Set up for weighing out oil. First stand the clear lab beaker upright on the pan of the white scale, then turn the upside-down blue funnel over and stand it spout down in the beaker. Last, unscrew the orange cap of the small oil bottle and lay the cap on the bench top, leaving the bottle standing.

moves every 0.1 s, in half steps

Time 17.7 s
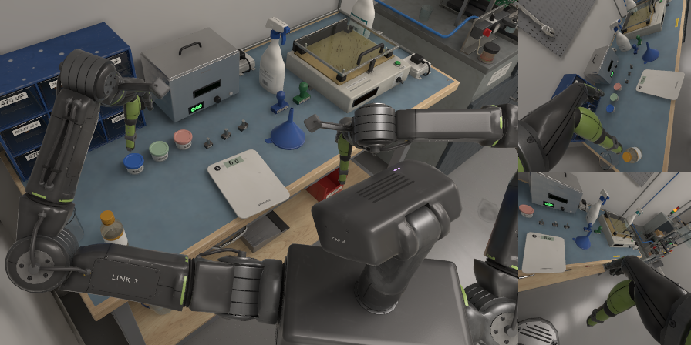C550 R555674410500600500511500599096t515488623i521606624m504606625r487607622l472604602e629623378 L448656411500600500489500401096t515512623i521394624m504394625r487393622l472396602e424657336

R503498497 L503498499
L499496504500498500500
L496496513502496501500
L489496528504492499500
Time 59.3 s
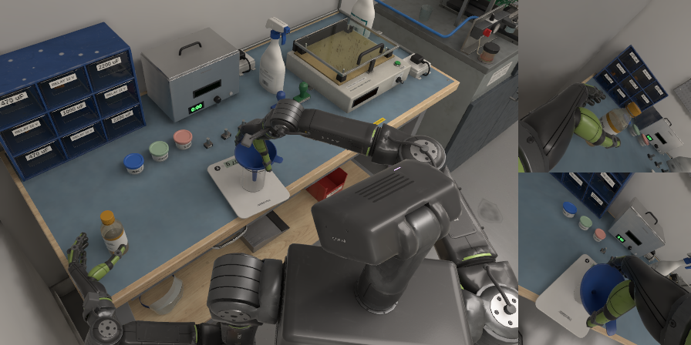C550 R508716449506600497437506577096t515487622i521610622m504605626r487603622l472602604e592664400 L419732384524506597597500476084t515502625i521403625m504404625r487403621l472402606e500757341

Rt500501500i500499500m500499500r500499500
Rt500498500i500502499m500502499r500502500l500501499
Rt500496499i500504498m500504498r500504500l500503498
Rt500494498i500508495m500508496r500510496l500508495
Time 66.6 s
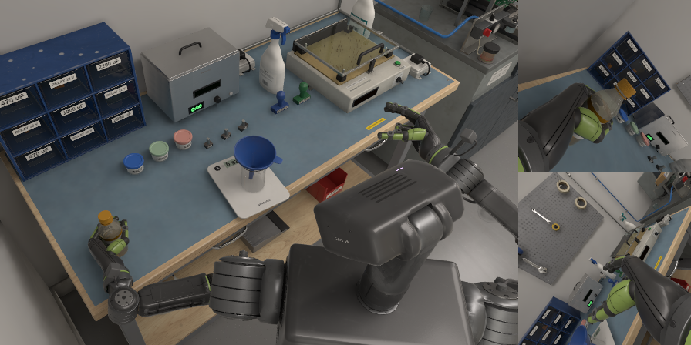C550 R589683451407504535535500594088t515495625i524596626m506599625r490540567l479539560e676704359 L425736404524505597597500476001t517467620i521446622m506456620r488451619l473436609e506748373

Rt500513500i500488500m500488500 L510464509499502502500e497484528
Rt500511500i500489500m500488500 L522452522499506502500e504486520
Rt500512500i500490500m500488500 L538446540499512504500t502459479r501503499l502506499
Rt500507500i500495500m500490500 L552444555497516503500
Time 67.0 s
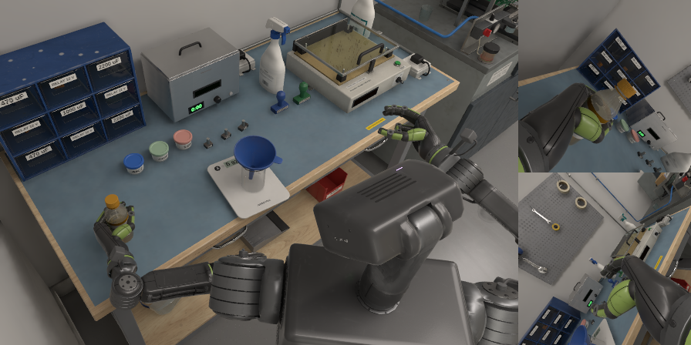C550 R589683451407504535535500594063t515507624i524583625m506586625r490540566l479539560e676704359 L429728409529506596596501471001t517467620i521446622m506456620r488451619l473436609e507745377

Rt500505500i500497500m500495500 L559442564497516503500
Rt500502500m500499500 L562444569497518503500e530474531
Rt501516498i499491499m500493498r500501498l500500499 L563444571496518505500
R499498497t500504500i500498500m500497500r500501500l501500500 L563446571496518505500e524488510
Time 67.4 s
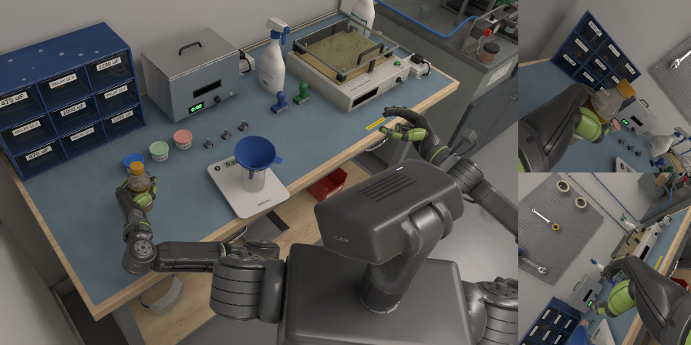C550 R589683451407504535535500594045t515518624i523577625m506578625r490540565l478539559e676704359 L444715426542510590591503458001t516467620i521446622m506456620r488450619l473436609e513740383

Rt500499500i500501500m501500500 L564446569497518503500e513510485
Rm500503501r500500501l500500501 L564446569497518503500e498520474
Rt500496500 L564446569497518503500e485520474
L564448569497518503500e473518481
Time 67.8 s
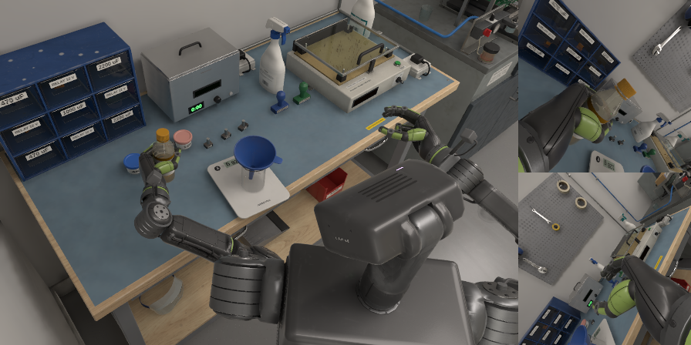C550 R589683450407504535535500594052t515513624i524580625m506580625r490540566l478539560e676704359 L459704442553513584584503446001t516467620i521446622m506456620r488450619l473436609e514743379

L564450569494518504500t503459480i499520491l501506498e461514489
L566450568494518504500e451510495
L571452561497512503500e454508493
L576458550497506503500i499521491e462508494
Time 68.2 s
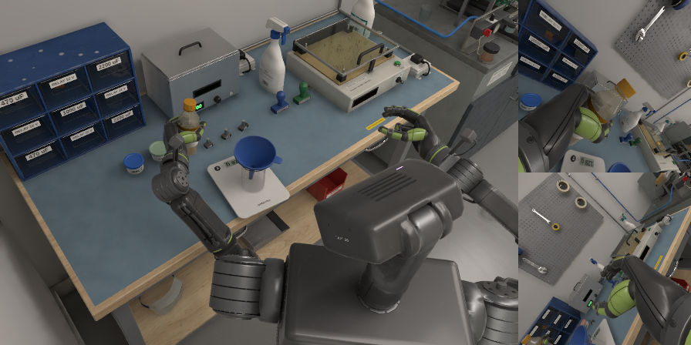C550 R589683451407504535535500594052t515513624i524580625m506580625r490540566l478539560e676704359 L471695454561517577578504437001t516467620i520446622m506456620r488450619l473437608e505745378

L589462537498500506500e475506492
L596464527500496506500i499520492r500504498e486506491
L601468518500492506500e492502493
L604470515499490508500e494498504
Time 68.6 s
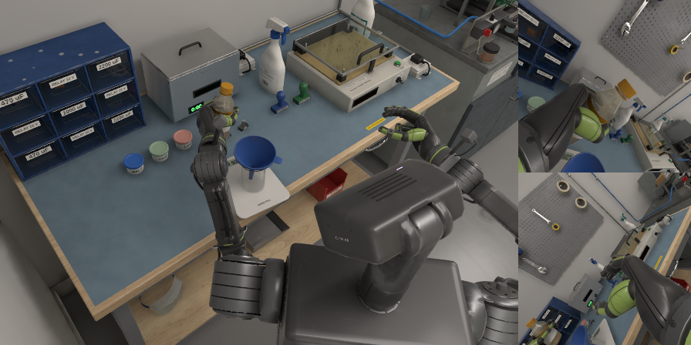C550 R589683451407504535535500594052t515513624i524580625m506580625r490540566l478539560e676704359 L491687462558520579579507440002t516468620i521445622m506456620r488451619l473437608e501746376

L605474513499488508500e495490515
L605474513500488506500i498520491m499505497r501503499e494484525
L604482511e489480528
L601494508e484482524
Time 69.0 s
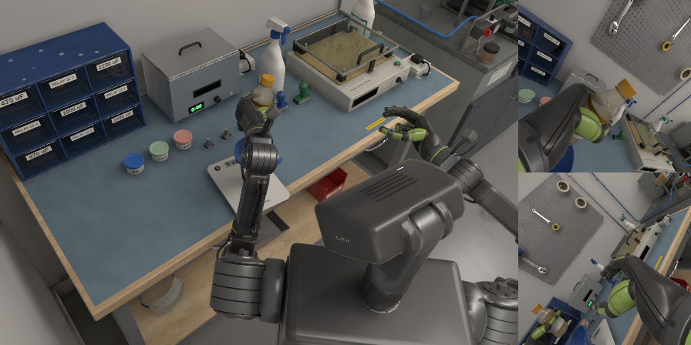C550 R590683451407504535535500594052t515513624i524580625m506580625r490540566l478539560e676704359 L517682466551522583584510446001t516468620i521446622m504456620r489451619l473437608e500743380

L598512503501506498500m501505496e476488515
L595526500502512494500e470492507
L594538497502516492500e467494504
L594542495501518490500e467492506
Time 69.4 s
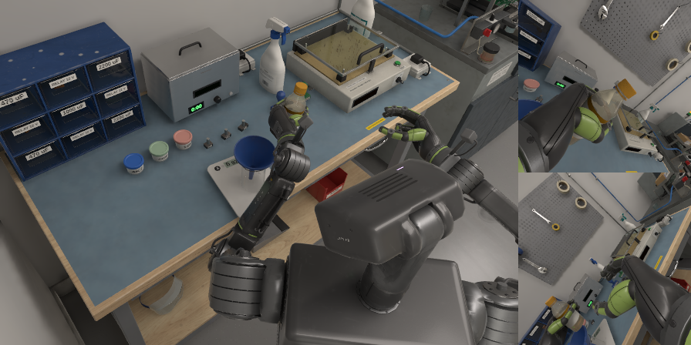C550 R589683451407504535535500594052t515513624i524580625m506580625r490540566l478539560e676704359 L539688466558518579579508440001t516468620i521446622m505457618r489450619l473437608e494741382

L592544494502518488500e477492505
L594544495502520488500e489492507
L594544495503520490500i498519492m501506496l500505500e506498502
L594544495503518490500e511496506
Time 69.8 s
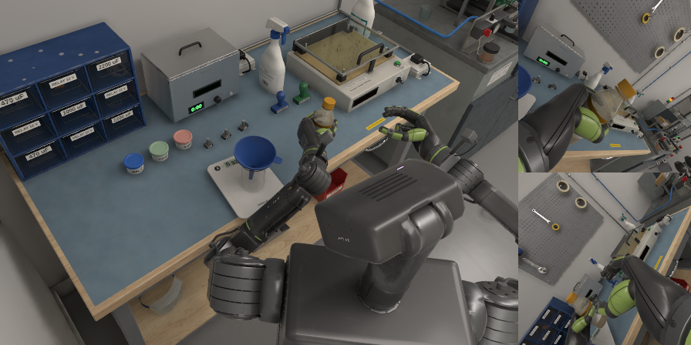C550 R589683451407504535535500594052t515513624i524580625m506580625r490540566l478539560e676704359 L560697465570511571571503429001t516468620i522446622m505457618r489450619l473436608e492740383

L586538494501518490500e516498508
L573532495501516490500e525504502
L552524494502512494500i498518493l500507499e525506495
L531514495501506496500e516502497
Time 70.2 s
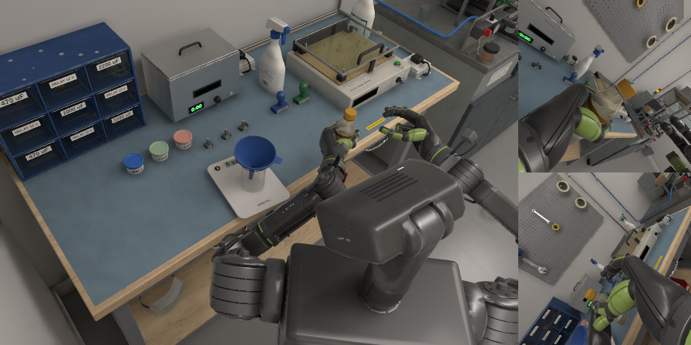C550 R590683451407504535535500594052t515513624i524580625m506580625r490540566l478539560e676705359 L575703464577506564564501423001t516468620i521446622m505457618r489450619l473436608e497741383

L514506496501504498500e509500499
Li502522490m501506496r500502499l501506499e504500501
hold
L496496499
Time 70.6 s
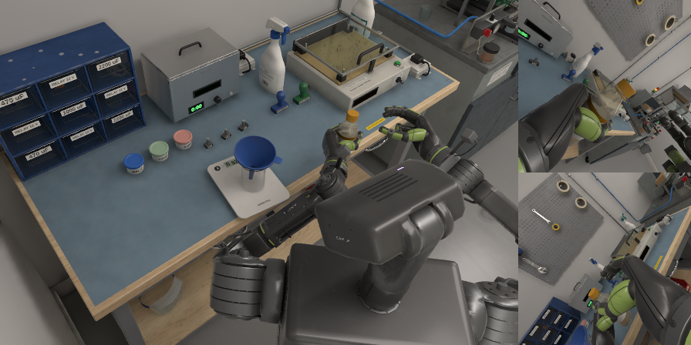C550 R590683451407504535535500594052t515513624i524580625m506580625r490540566l478539560e676705359 L577704464578505563563500422001t515467620i519446622m505458618r489452618l472439608e498741383

Li501520492
hold
L496496499
L494496500
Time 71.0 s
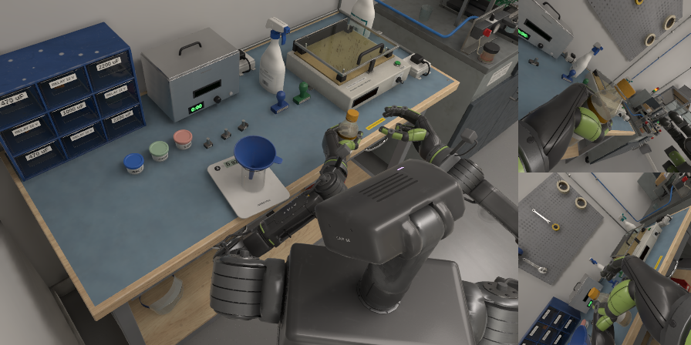C550 R590683451407504535535500594052t515513624i524580625m506580625r490540566l478539560e676705359 L577704464578505563563501422001t515467620i519445622m505458618r489452618l472439608e498741383

hold
hold
hold
R491500501t500503500i500499500m500499500
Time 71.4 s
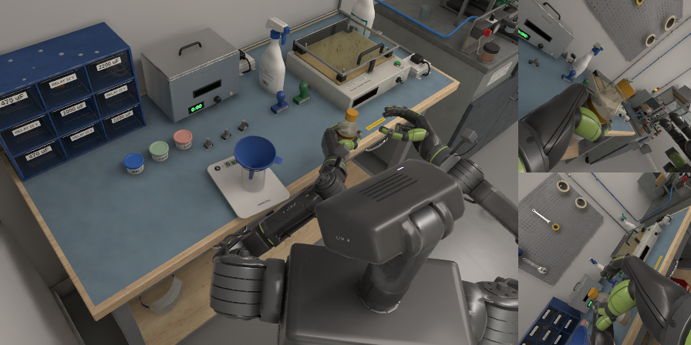C550 R589683451407504535535500594052t515513624i524580625m506580625r490540566l478539560e676705359 L576704465578505563563501422001t515467620i519445622m505458618r489452618l472439608e497741383

R484502505501500503500t500511499i500495500m500495499r500500498l501500498 Li501521491m501507495r500501500
R475508513t500506500i500498500m500497500r500499500l501500499
R467510519501502504500t501514498i500493499m500493498r500500498l501500498e460546527
R459510522503502505500t500504500i500497500m500498500r500500501l500500501e448558529
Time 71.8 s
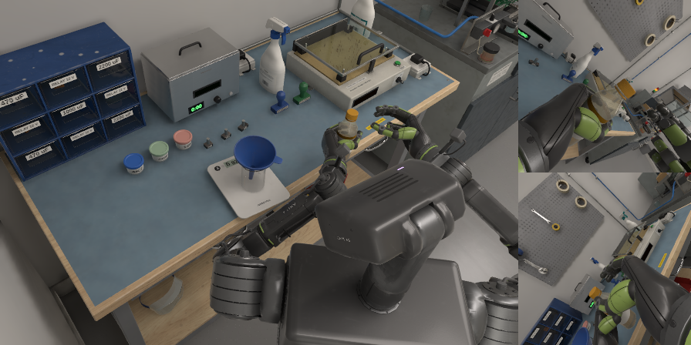C550 R585685453407502536536500593039t515522624i524576625m506576625r490540565l479539559e671710363 L576704465578505563563501422001t515468620i520446622m505458617r488451619l472439608e497741383

R457512522t501516497i499490499m500492498r500501498l500500499e446554529
R458506518t499492501i500501500m500502501r500500501l500500501e453538529
R462502513i500503500r500500501e456530526
R467498510e460526520
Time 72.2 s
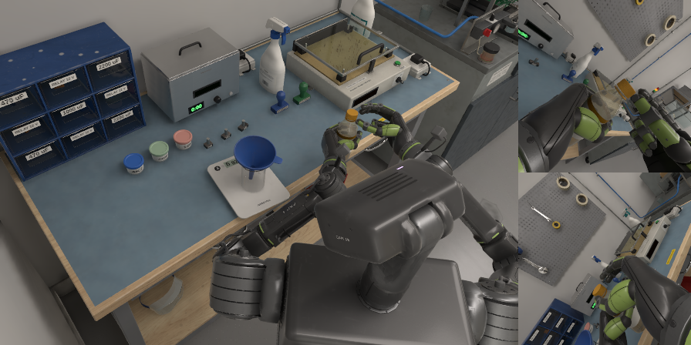C550 R576687458407500536536500593035t515523624i523573625m506574625r490540565l479539559e661719369 L576704465578505563563500422001t515468620i520446622m505458617r488451619l472439608e497741383

R472498508
R479498506
R487498502 L499498497
hold
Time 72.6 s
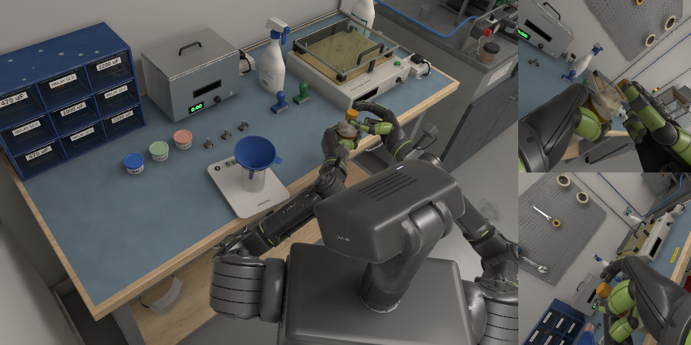C550 R572687460407500536536500593042t515518624i523575625m506575625r490540566l479539559e656722372 L576704465578505563563500422001t515468620i520446622m505458617r488451619l472439608e497741383

hold
R499496497
hold
hold
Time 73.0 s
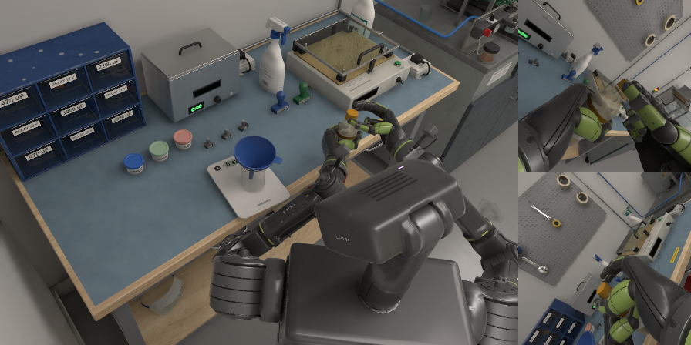C550 R572687460407500536536500593042t515518624i523575625m506576625r490540566l479539559e656722372 L576704464578505563563501422001t515468620i520446622m505458617r488451619l472439608e497741383

hold
R496500499t501505500i500499500m500498500
R494500500t502519497i499492499m500492498r500500498l500500498
Rt500505500i500496500m500496500r500500501l500500501
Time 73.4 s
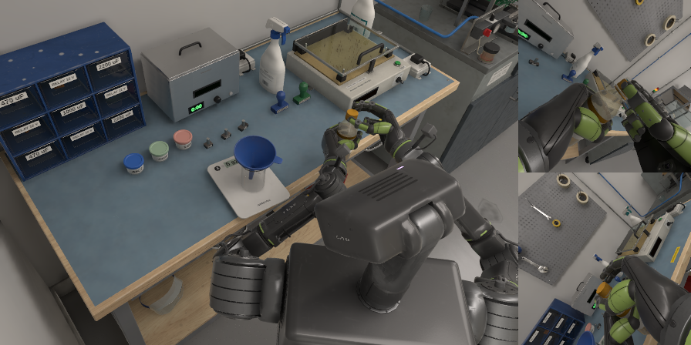C550 R571687460407500536536500593029t516528623i523571625m506571624r490540565l479539559e655722372 L576704464578505563563500422001t515468620i520446622m505458617r488451619l472439608e497741383

Rt500503501i500496501m500496501r500500501l500500501
Rt499494501i501498501m500497501r500500501
Ri501496500m500496500
Ri500494500m500495500
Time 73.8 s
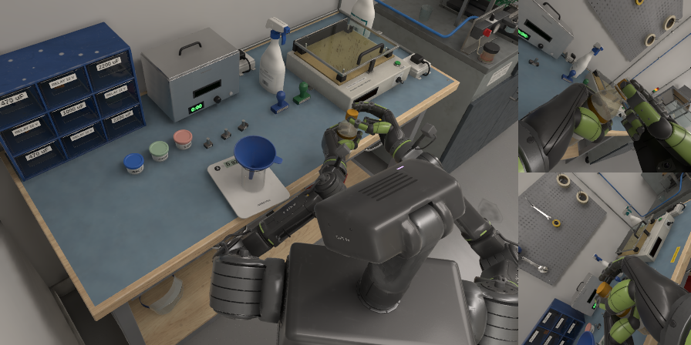C550 R571687460407500536536500593030t515523624i524568625m506568625r490540566l478539560e655722372 L576704464578505563563501422001t515468620i520446622m505458617r488451619l472439608e497741383

R497498497i500494500m501500500
Ri500495500m500501500
Ri500494500
Ri500494500
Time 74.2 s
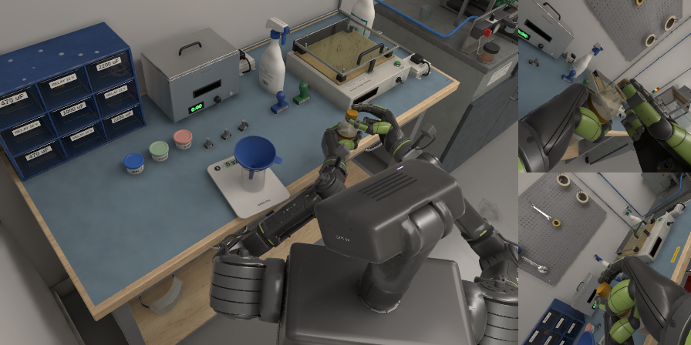C550 R571687460407500536536500593027t515523624i524561626m506569625r490540566l478539560e655722372 L576704464578505563563501422001t515468620i520446622m505458617r488451619l472439608e497741383

Ri500494500
Ri500494500
Ri500494500
Ri500493500
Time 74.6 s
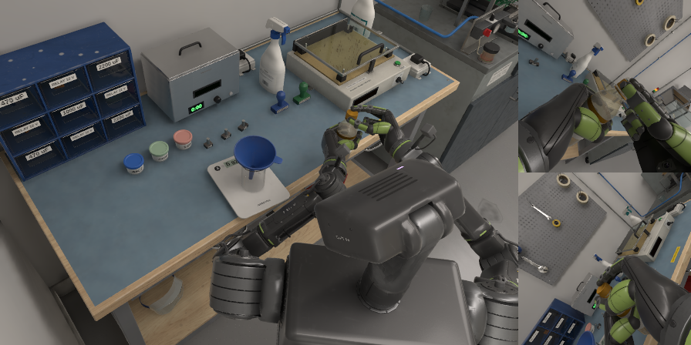C550 R571687460407500536536500593024t515523624i524555626m506569625r490540566l478539560e655722372 L576704464578505563563501422001t515468620i520446622m505458617r488451619l472439608e497741383

Rt502523494i497489495m500489496r500500499l501500498
Rt505544481i494480488m499478490r500500497l501500497
Rt508554467i493474483m499471485 Li500522490
Rt507544474i495482489m499473486r500500497l501500497 Lt503459480i500520492
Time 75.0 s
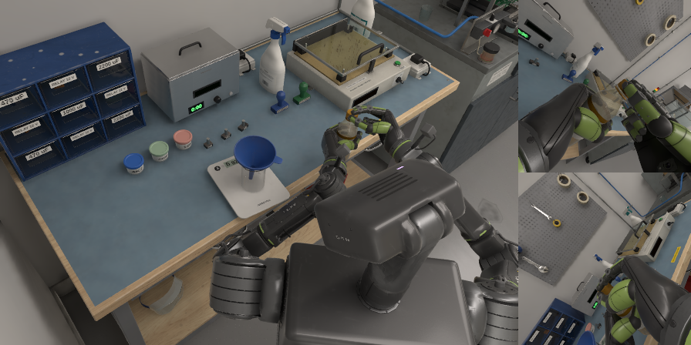C550 R571687460407500536536500593008t514533622i521543621m504569625r490540563l479539557e655722372 L576704465578505563563500422001t515468620i520446622m505458617r488451619l472439608e497741383

R501498498499500502500t507539479i497490495m500472487r500500497
Rt508543474i497489494m500469484l501500498 L499494497500500500500
R498500499t509547469i496486491m500466481r500500497l500500498
Rl500500498
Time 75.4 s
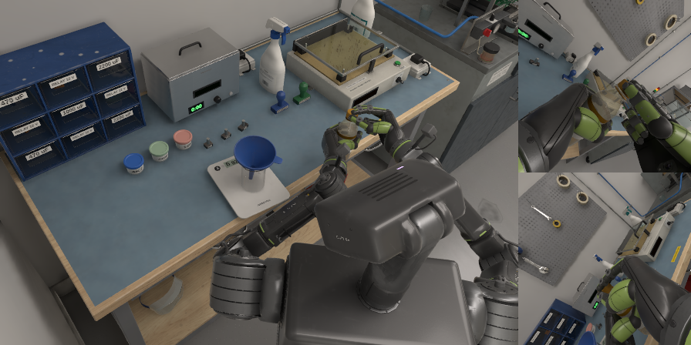C550 R571687460407500536536500593008t514533622i522543622m506569625r490540561l479539555e655722372 L576704465578506563563500422001t515468620i520445623m505458617r488451619l472439608e498741383

Ri496486491r500500497l500500498
Ri496487492r500501497l500501498
hold
R499500497500498500500
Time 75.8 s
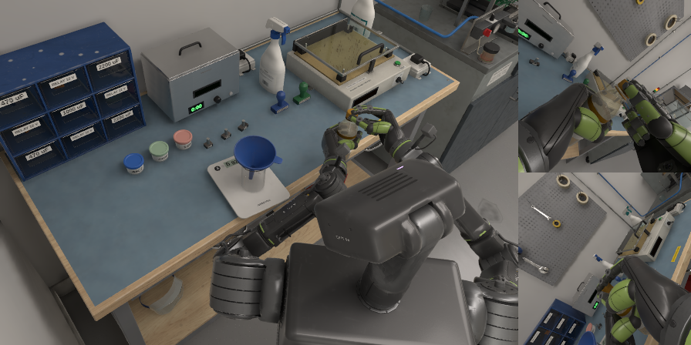C550 R571687460407500536536500593008t514533622i522543621m506569625r490541557l479540552e655722372 L576704465578506563563500422001t515468620i520445623m505458617r488451619l472439608e498741383

R498500499501490498500i496488493m499465480r499501499l500501499 L497496495500508500500
R497502501501482498500 L498496493500514500500
R499502502500478500500 L500496494500518500500i500522491
R499502502500478500500i496489494m499466481r500502499l500501499 L500496494500520500500
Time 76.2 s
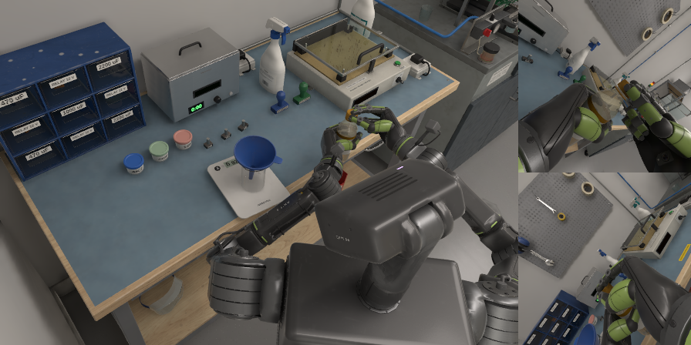C550 R571687460403500524524500597008t515532623i522543621m505568624r490541557l478541551e660715373 L577704464583506555555500417001t515468620i519445623m505458617r488451619l472439608e494740384

R497500501500476500500 L500496494500520500500i500523490
R498500499500476500500 L497496495500520500500
R502500501 L499496496500514500500
R503500499t508548468i497491494 Lt503458479i500521490l501505499
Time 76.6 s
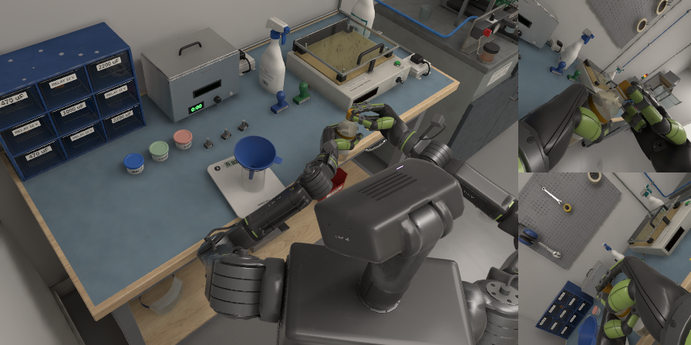C550 R572687461401500513513499599008t515532623i522543622m506568623r490543556l478542551e667700375 L577704463589505546546500411001t515468620i520445622m505458617r488452619l472440608e488738385

hold
hold
R482500492497488501500i497489493m499467483 L495494496502506501500i499519493m500506497
R485502495497484501500 L495494496502510501500
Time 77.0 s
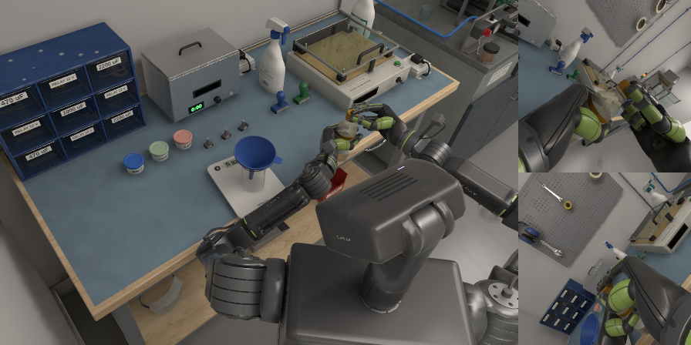C550 R571687460401499510510500599008t514533623i521543622m506568623r490543556l478542551e667695376 L577704463589506545545500411000t515468620i521446622m505459617r488452619l472440608e487738385

R500502500500488500500t508548468i498490494 L497496495500514500500
R502504501500488500500i498492495 L500496494500514500500t504458479i498520492m500504498e472482514
R501502498498484499500 L499494496502514501500
R498502499498476499500 L497494495502520501500
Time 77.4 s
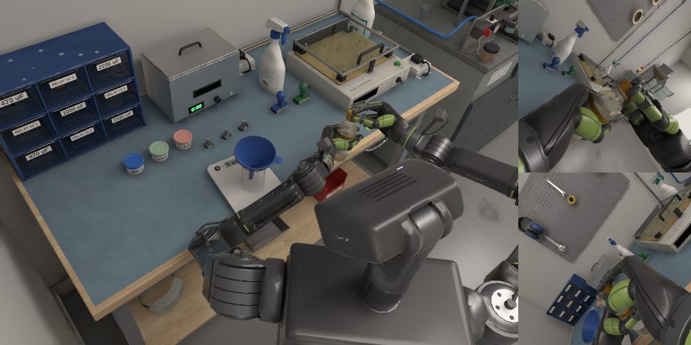C550 R572686461400499501501500600008t514532623i521542621m505567622r490543556l478542551e667676379 L578704462593506536536500407001t515468621i522444623m505458618r488452619l472440608e483735387

R498504499499470497500t509549467m500469486e459420529 L496494492500526500500i498522490
R500504500499478497500 L490492497501518498500i498520491
R501504498499490497500t508548467i499494497m500469484
Rt508545468i498490496m499464479
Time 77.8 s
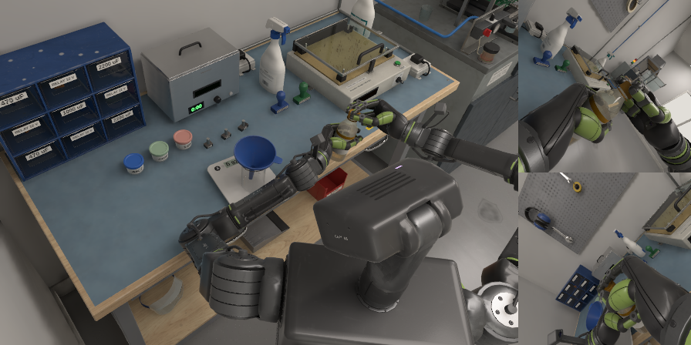C550 R571686460401499488488499599000t513539621i521542621m505566624r490543556l478542551e662665383 L578705461596506526526499404001t515468620i521445622m505458618r489452619l472441608e477731389

Rt509545469i494480489m499466482 L493492496i498521491m500504497r499500500
Rt508534480i496484491m500475487 Li498520492l501504499
Rt503505499i499495497m499499499 Lt502459479i498522491r500501500l497503500
Rt501491503i501505501m499509502
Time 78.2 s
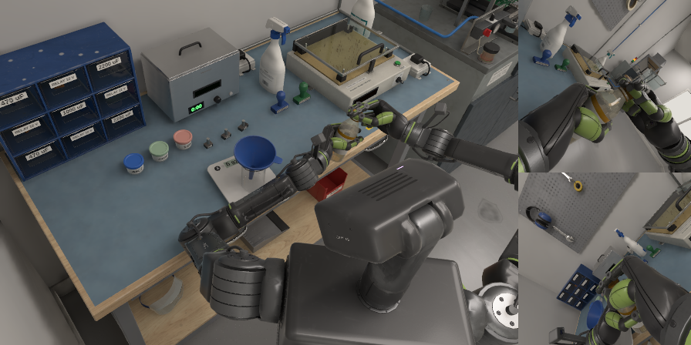C550 R571686460401499488488499599000t511545618i521539621m505559623r490543556l478542551e662665383 L579705461597507525525498403001t515467620i522444623m505459617r488453619l471442608e477730390

Rt502490503i501507501m500511502
Rt501489502i500508501m500510501 Lr500502500l500504500
Rt502478504i502527504m501520500r500498504l500498504 Lr500501500l502505499
Rt503478504m501521500r500499504l500499503
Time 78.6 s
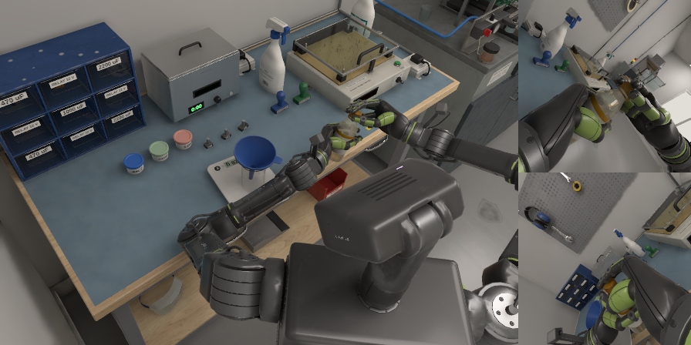C550 R571687460401499488488500599012t512534621i522548622m505573625r490543557l478542551e662665383 L578704461596506526526499403001t515467620i522444623m505459617r488454619l469443608e476730389

Rt502483503i502529503m501517500r500498507l501498506 Lr500497501l503505499
Ri500525500m501502500 Li498524490r500498501
Rt501496501i499521499m501492501r500500504l500500503 Li498524489m500502499r501500500
Ri500506500m500490501r500500502l500500502 Lr501503499
